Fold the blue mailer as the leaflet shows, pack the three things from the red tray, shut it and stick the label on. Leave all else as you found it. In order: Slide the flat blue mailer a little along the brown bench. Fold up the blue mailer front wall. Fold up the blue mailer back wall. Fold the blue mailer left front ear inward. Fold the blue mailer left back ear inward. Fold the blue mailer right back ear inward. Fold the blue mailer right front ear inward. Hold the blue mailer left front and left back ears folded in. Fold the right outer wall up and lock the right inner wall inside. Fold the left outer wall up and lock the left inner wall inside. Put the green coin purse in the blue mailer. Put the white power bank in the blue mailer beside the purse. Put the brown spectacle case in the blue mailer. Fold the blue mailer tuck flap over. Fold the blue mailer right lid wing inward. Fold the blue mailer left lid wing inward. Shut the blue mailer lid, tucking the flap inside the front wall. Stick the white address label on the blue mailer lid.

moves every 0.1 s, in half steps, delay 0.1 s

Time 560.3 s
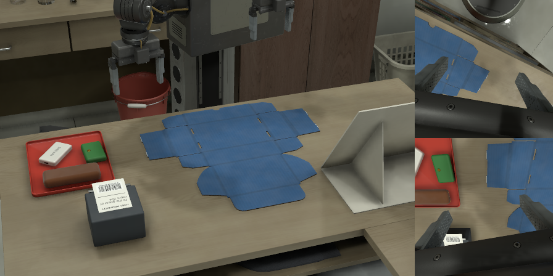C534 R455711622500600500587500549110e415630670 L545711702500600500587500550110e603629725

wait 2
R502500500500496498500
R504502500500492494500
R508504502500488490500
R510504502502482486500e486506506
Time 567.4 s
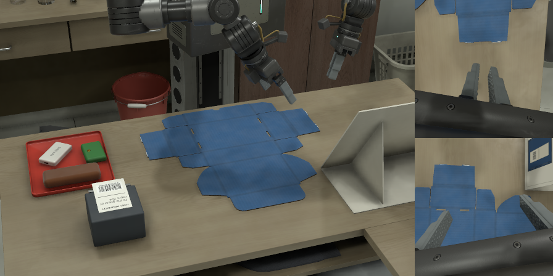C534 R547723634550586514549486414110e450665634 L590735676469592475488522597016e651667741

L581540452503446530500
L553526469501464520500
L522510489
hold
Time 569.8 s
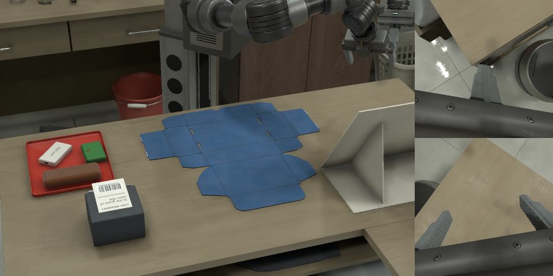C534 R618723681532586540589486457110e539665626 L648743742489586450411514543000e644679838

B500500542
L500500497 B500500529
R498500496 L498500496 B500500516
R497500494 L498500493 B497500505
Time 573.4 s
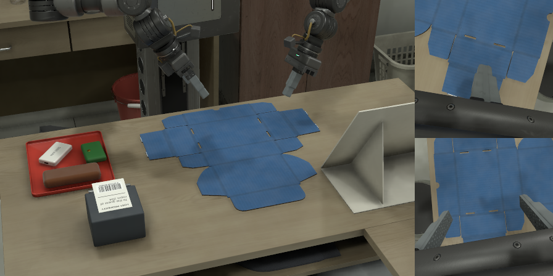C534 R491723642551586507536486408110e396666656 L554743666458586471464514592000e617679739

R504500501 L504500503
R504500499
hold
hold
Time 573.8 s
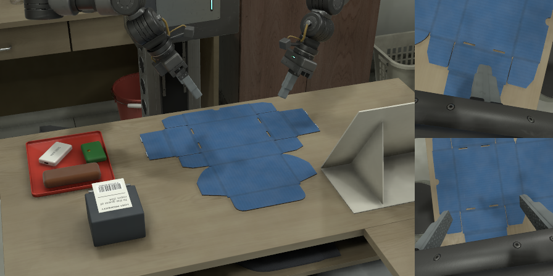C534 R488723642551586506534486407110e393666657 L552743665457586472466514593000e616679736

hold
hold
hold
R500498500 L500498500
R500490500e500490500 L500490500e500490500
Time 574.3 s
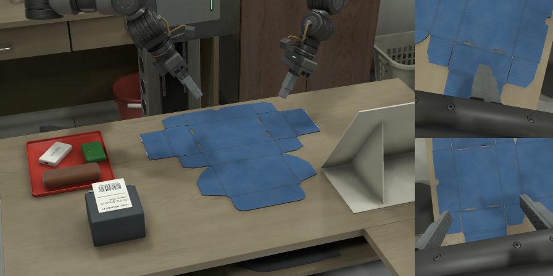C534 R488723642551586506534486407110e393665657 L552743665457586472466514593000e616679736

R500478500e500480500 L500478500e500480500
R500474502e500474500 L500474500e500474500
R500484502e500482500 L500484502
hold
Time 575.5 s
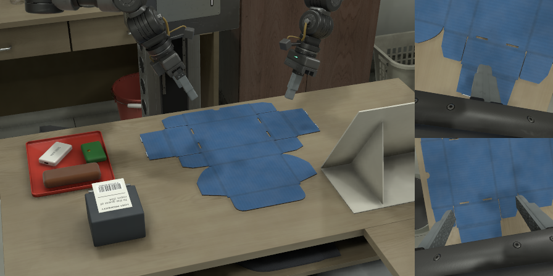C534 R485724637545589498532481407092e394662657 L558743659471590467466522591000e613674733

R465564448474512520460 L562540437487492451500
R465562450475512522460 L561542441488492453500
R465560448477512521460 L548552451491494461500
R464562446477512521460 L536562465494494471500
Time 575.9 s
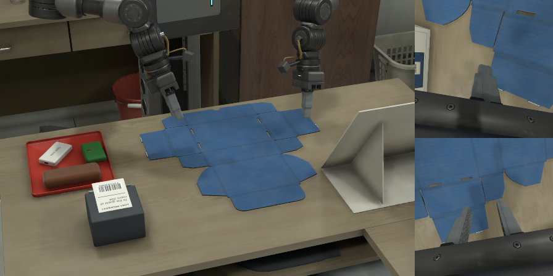C534 R478737626531593479528470409034e397664655 L569751647503592460472539588000e604673723

R465562448476512519500 L520554481496496482500
R467560452476512519500 L507536493
R475566461480508515500 L502518500
R480570472485506512500 L500516502
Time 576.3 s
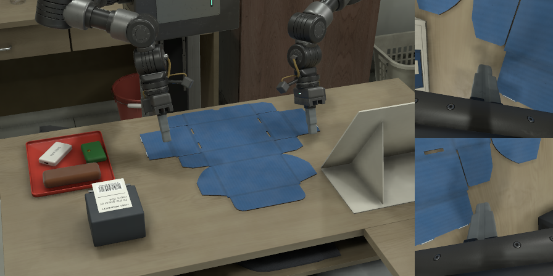C534 R472750616517591463526459412000e402668653 L573760644513590458474544586000e600678718

R488560485493504507500 L500514500
R497536494 L500514500
R500520500
R500514502
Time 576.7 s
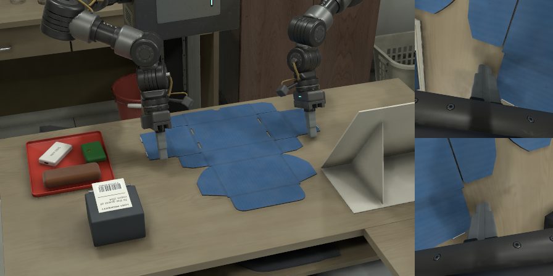C534 R470760613512590458526456414000e405675651 L573763644513590458474544586000e600679718

R500514500
R500512500
R500508500
Re504498499
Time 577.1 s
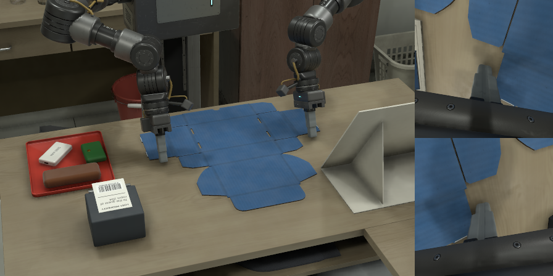C534 R469762613512590458526456414000e406677651 L573763644513590457474545586000e600680718

hold
hold
hold
R499502508 L497504510
R495500521 L493502521
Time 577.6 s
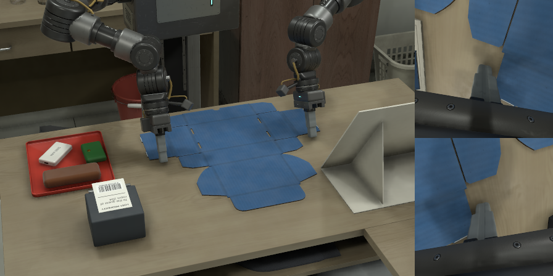C534 R469762613512590458525456414000e406676651 L573763644513589457474545586000e600680718

R489500540 L487500540
R485500553 L485500554
R483500557 L484500559
R485500553 L485500553
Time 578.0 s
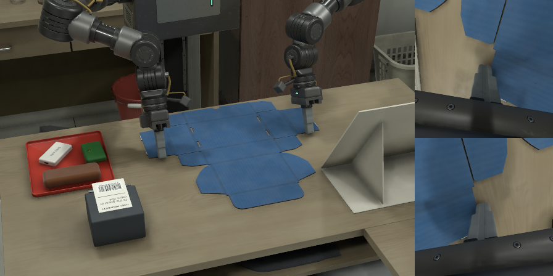C534 R468762619513590458525456414000e403675652 L571762650513590457474545586000e602679720

R490494534 L490494534e507486509
R500486516502500500516 L492486513502500502522e498480502
R528468512504500497500 L475470507
R557456520507498495529 L449460513502500500539
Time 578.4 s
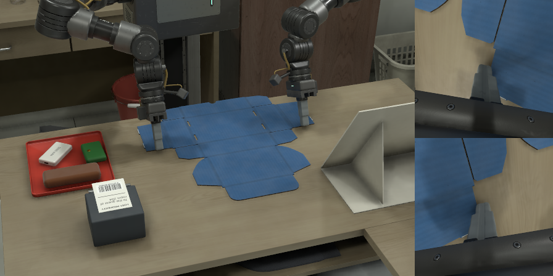C534 R466761627513590458525456414000e402674652 L569761657513590458474544586000e604677722

R586466537520494485500e536480499 L429462526
R602488551535492475522e526504496 L416474538502500500532e447458467
R609502558544490470500 L408486549504500501500e435442466
R609502560546490467512 L404490551504500501519e422442464
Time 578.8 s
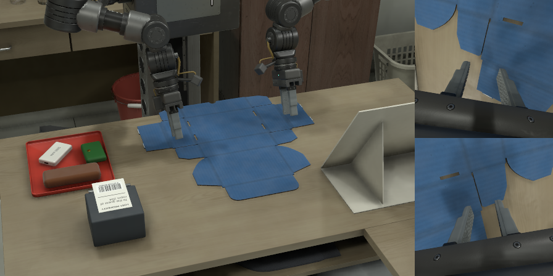C534 R481755633522593470524465409041e408671652 L556754662512590458474543586052e597670717

R609500560546488466500 L403490556504500501500e415444465
R607502560546488466507 L403490558504500501518e405448467
R590512550538492471500 L405490555504500501500e401456469
R566524537529494478500 L404492553504500501518e399466473
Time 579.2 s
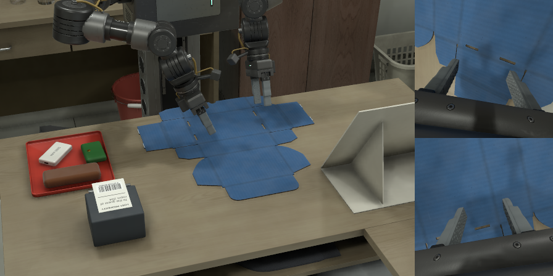C534 R503755645544590502526490404060e413679650 L537752673512591460474541587085e579658710

R537528521516496488500 L404492553504500501500e388456481
R515524508 L408496553504500501508e389460487
R502518500 L429512542e411488486
R500516500 L451534527504500501500e441522482
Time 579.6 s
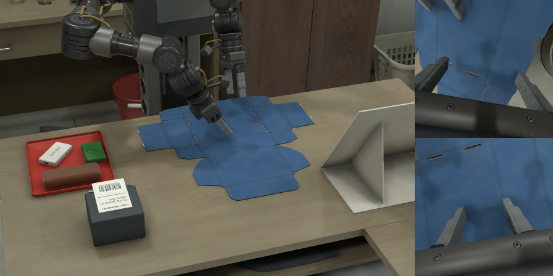C534 R512760650552584516529500404060e416687650 L518751683511592463473539588110e558650706

R500516498 L479556507
R502516500 L495566497
R500518500500500500500 L501548496
L501520496
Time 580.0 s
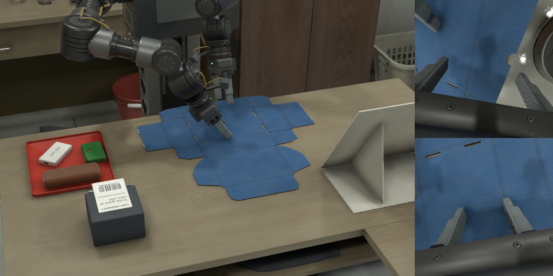C534 R512761650552584516529500404060e416689650 L511760686511593464473537589110e549657701

L502502498
hold
hold
hold
hold
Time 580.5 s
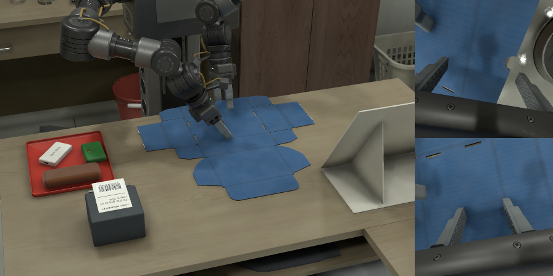C534 R512761650553583516529500404060e415689650 L511763686511593464473537589110e549659700

L503500495
hold
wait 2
L506502483
L512502468500502500500
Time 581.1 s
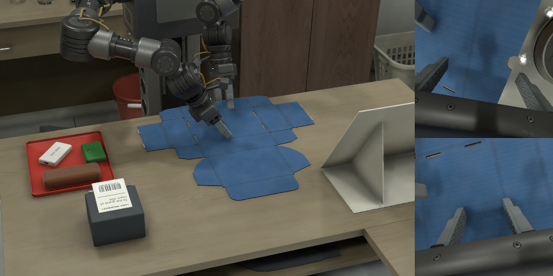C534 R512761650553583516529500404060e415689650 L512762686511593464473537589110e550659701

L512492470
L506480483
L501470492498500502500
L501466490497500505500
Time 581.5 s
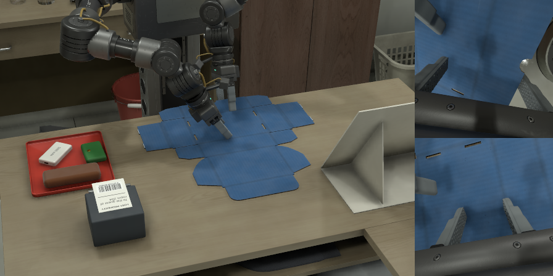C534 R512761650553583516529500404060e415689650 L513761682510593464474537589110e553659701

L504458483497502508500
L507454477495504511500
L510454468496506513500
L511460464496506515480
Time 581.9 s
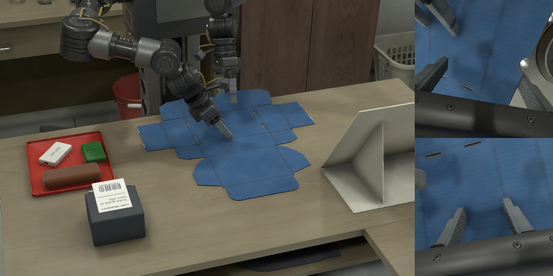C534 R512761650553583516529500404060e415689650 L514753679506593462474538589110e559654704

R500518500 L510468468496506517500
L509480475494506519460e562502522
L508494473496508519468e563518518
L510506466501506520460e567532515
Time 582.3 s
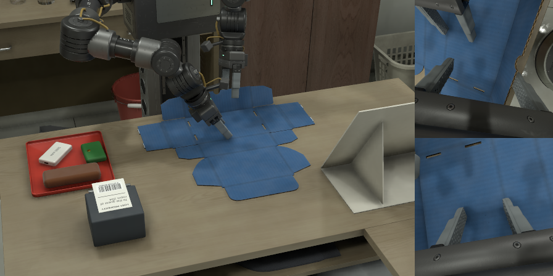C534 R512761650553583515528500404060e415689650 L515747674494591460474537589086e571653709

L512518466502504516500
L510526470499504508479
L507532475498502502500
L505530479498500500494
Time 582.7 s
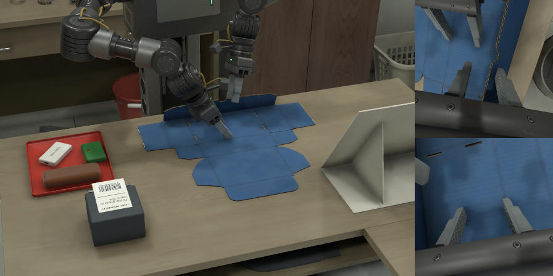C534 R512761650553583515528500404060e415689650 L517749669483591461474534590036e581659710

L504526487
L502514500500500500500
L495500521
L490490544504500501492
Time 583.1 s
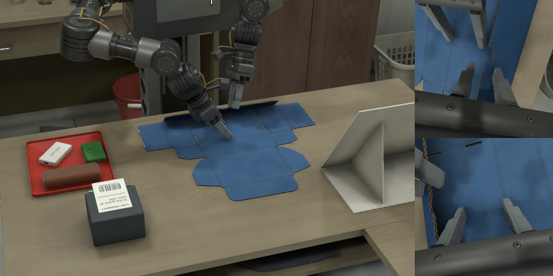C534 R512761650553583515528500404060e415689650 L517752667483590460474535590030e582662710

L489494566523500507500
L494508573536500511488
L498514557515500504500
L497512535485500494490
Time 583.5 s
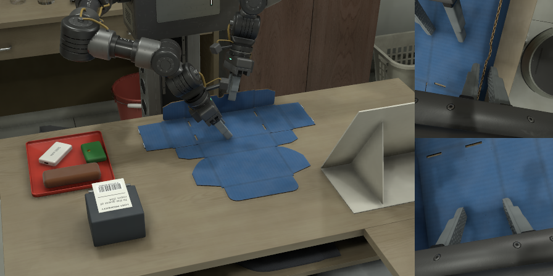C534 R512761650553583515528500404060e415689650 L515752678480594472472522593010e584661711

L496504515477500493500
hold
hold
hold
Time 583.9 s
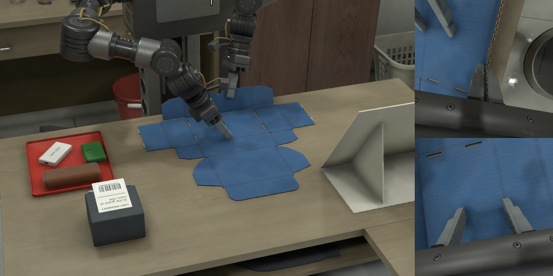C534 R512761650553583516529500404060e415689650 L515753683482591463473532591003e581660710

R499496496500500500497
R497474490504502497495
R489454479511502494500
R480450470521504493500 L500500502
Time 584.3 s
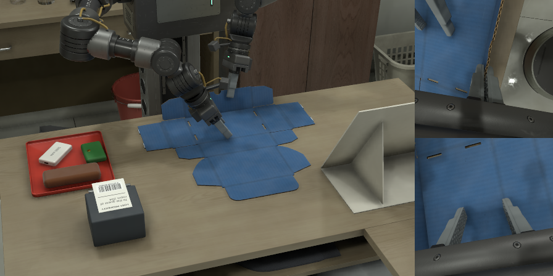C534 R512760649553583516528501404055e415688650 L515753683482591464473531591002e581660710

R472456457535504491500 L500494502500500502500
R468460446545506490497 L500486500503498506500
R465460438551508487500 L502476498503498510500e523486519
R463462438553508487500 L504472499504498512500
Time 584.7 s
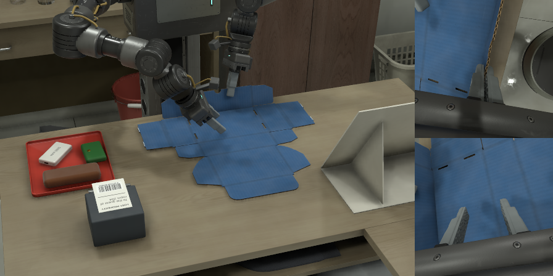C534 R506750641559574532526520406052e410687650 L515751683481591464473530591002e582660711

R463460438553508487500 L504466501504500512500
R464460440555510490500 L506464501506498513500
R468460446559516500500 L508462499506498513500
R474466457560520510500 L512462498506498515500
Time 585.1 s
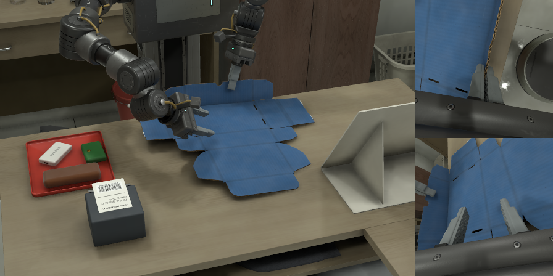C534 R499742629567553552523552418052e417688650 L516745683474591467470525592002e589657716

R484472470551520515500 L512460500506500515500
R487480480541516517500 L514458500506500515500
R490484485537514517500 L516458500506500515500
R490488487537514519500 L518460500506498515500
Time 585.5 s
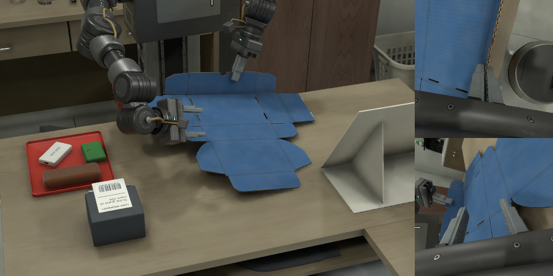C534 R495736621571539559508579439052e428689650 L518737683465589471467518593002e598656723

R490488485539516523500 L520462499506498515500
R490486487542518525500e500510500 L522464499506500515500
R490486485544520524500e490512499 L522466501506500515500
R490484485544520524500e490510497 L520468501504500514500
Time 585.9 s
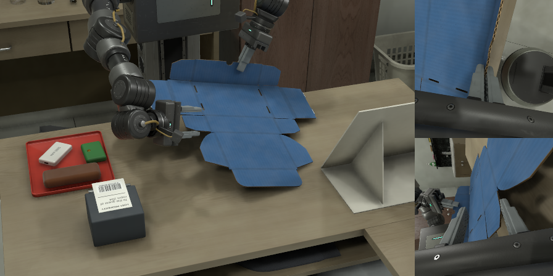C534 R493734619572533561489592463052e432692651 L522729683456586474465510593002e606657731

R490486485544518524500e492512497 L518472502504500512500
R490484485544518526500e492508497 L520476499504500512500
R490488485544518526500e494512501 L518482500503500510500
R496488488542518525500e488506500 L514486500503500508500
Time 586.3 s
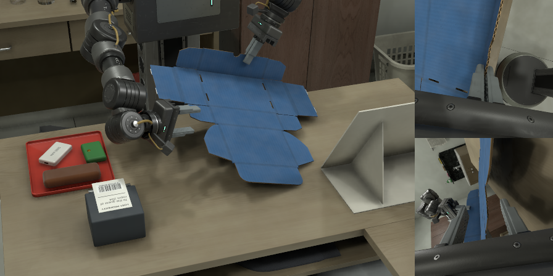C534 R491731616574528561470595494052e430694651 L526723683448582477465504594002e611658737

R526502515528512516500e471496494 L508490499
R558516543513506506492e469496498 L502496500
R577522560
R575522560498500500474
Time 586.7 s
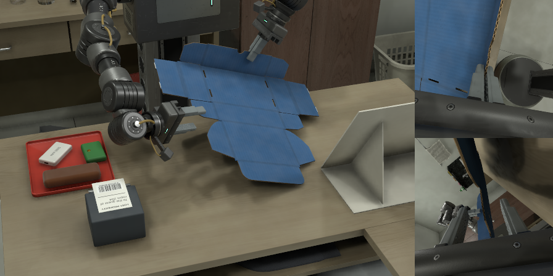C534 R495731618576524560459590517052e426694650 L528721683446581478465502594002e613659740

R563518550
R548516538498500500470
R525508521
R509504509
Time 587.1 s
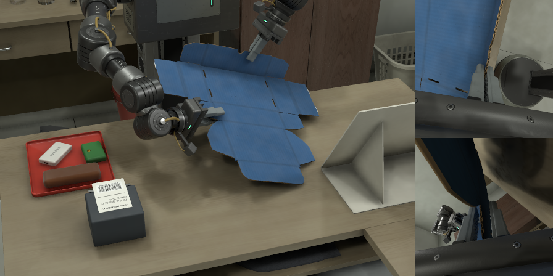C534 R508735628576524560459590516012e425697650 L528721683446581478465502594002e613659740

hold
hold
R502500502500500500500
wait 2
R506496497490496497500 L501498494
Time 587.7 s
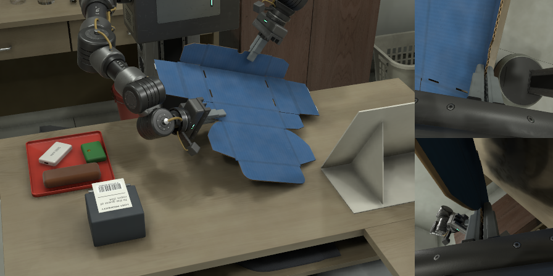C534 R509735629576524560459590516002e425697650 L528722683446581479465501594002e613659740

R511490492479492493500 L505498489
R519484489468488488500 L508498487
R519486489462486485500 L508502485
R515492488453482478500 L500510484495498497500e490494489
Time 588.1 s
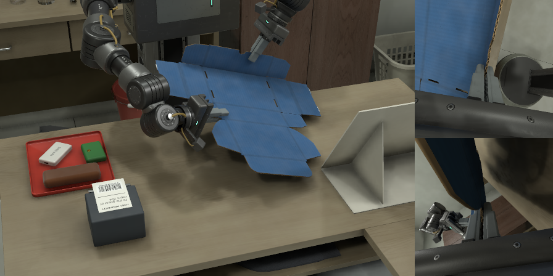C534 R512733627574528560464593500002e428695650 L530722682446581479465501594002e613659740

R506502487444480471500 L489522481495496491500
R498512488439478464500 L479532481492496485500
R495522491434478461500 L475542481489496481500
R493528493430480457500 L475548481489496479500
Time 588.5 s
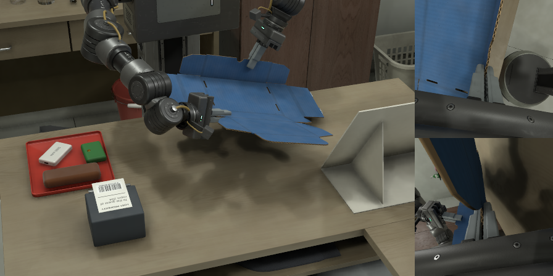C534 R512734625573535558486591462002e430691650 L528727679453585476464506593002e610657735

R492532497428480457500 L479552481489496479500
R490536499428484457500 L481552480489498479500
R490540501432486457500 L485552480489498479500
R492542503432488459500 L489552481489498479500
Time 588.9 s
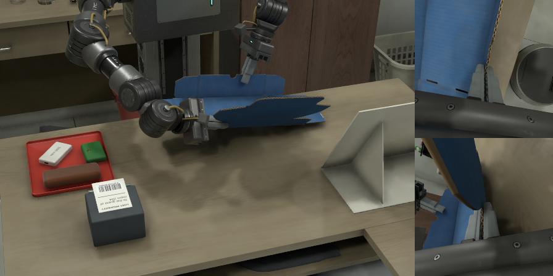C534 R511740624578539549517563424002e420692650 L524738676466589470463517592002e601658725

R495542505436492460500 L491552481489498481500
R495542507441494464500 L496548484492500483500e455506464
R497540506447496467500 L498542484492500483500e457506467
R499534506456498474500 L500534486492500485500
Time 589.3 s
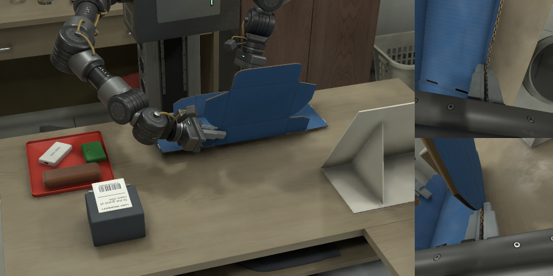C534 R510748624586535538533520408002e410697650 L523748673478591466465525590002e592660717

R499530504465498481500 L501526490492500489520
R501520504476498489500 L501516492
R501510504489500495500
hold
